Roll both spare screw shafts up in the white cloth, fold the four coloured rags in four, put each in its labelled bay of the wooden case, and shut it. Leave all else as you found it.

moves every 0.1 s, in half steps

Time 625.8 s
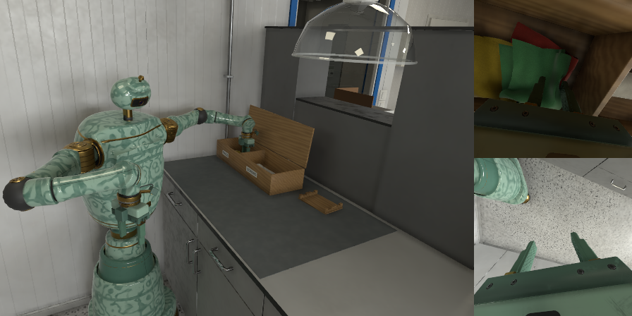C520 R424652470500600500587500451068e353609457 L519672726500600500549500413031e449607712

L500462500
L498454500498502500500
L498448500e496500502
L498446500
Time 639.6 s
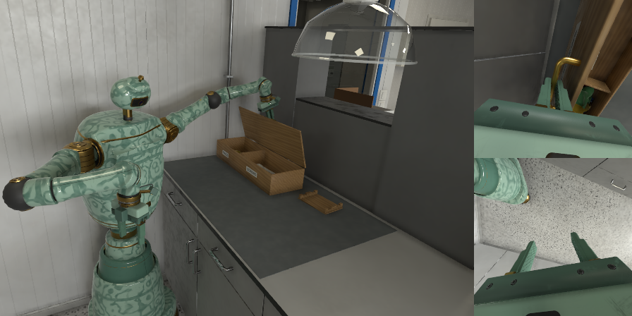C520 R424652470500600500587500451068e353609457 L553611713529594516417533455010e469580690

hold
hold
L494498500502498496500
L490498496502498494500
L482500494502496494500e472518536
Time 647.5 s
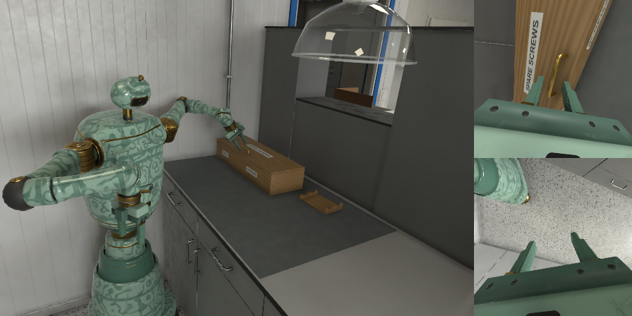C520 R424652470500600500587500451068e353609457 L512641690550582527428557460037e425594717

L472450460494500510508
L475456450494500512500
L477460442494500512507e538498494
L481470438494500510500
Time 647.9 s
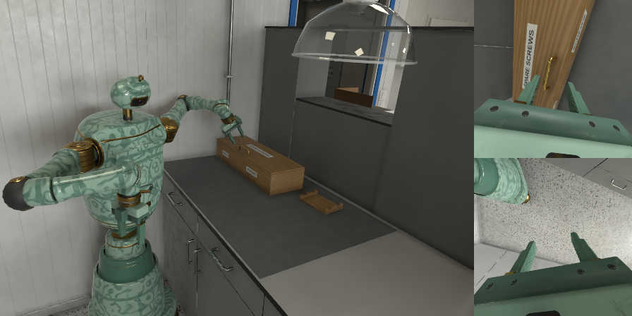C520 R424652470500600500587500451068e353609457 L506632680543587524424549457052e429591716

L481482438494500510504
L481490436494500510500
L483494436494500508505
L485496434496500506500
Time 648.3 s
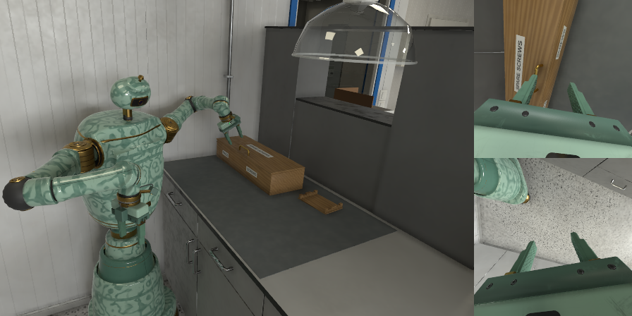C520 R424652470500600500587500451068e353609457 L503629668538590521421543456061e440592713

L487496434496500506503
L491498442496500506500
L493500452
L494500462498500504500
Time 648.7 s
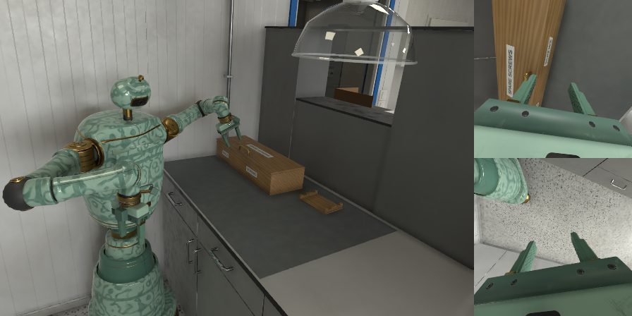C520 R424652470500600500587500451068e353609457 L500628654534592519420539455064e454596708

L496498472
L496498480498500502500
hold
L500500498
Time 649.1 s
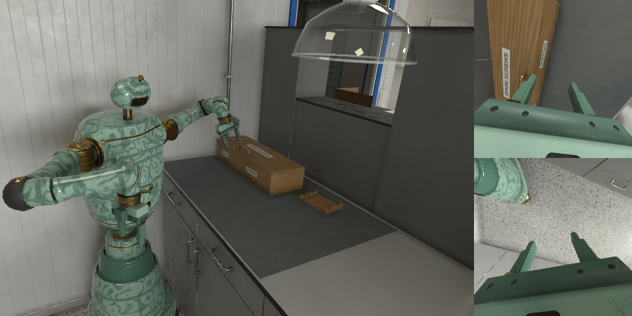C520 R424652470500600500587500451068e353609457 L500628650533593518419537454064e457594706

hold
hold
hold
hold
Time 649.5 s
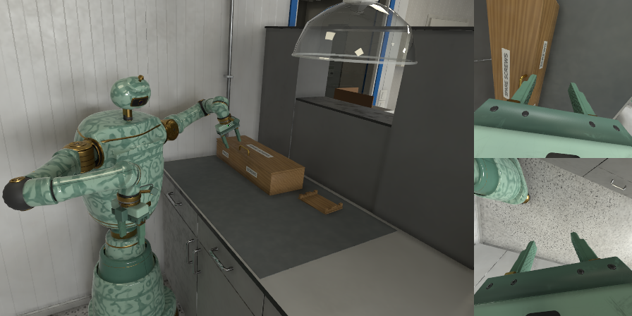C520 R424652470500600500587500451068e353609457 L500628650533593518419537454064e457594706

hold
hold
hold
hold
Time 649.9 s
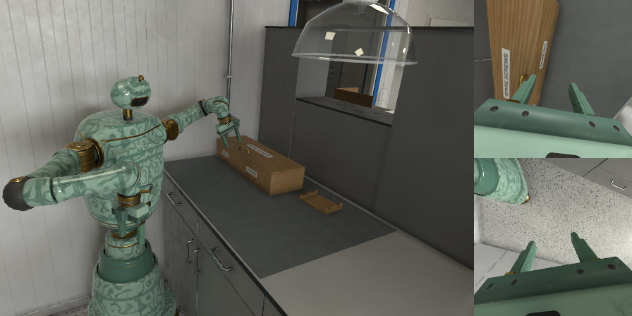C520 R424652470500600500587500451068e353609457 L500628650533593518419537454064e457594706

done
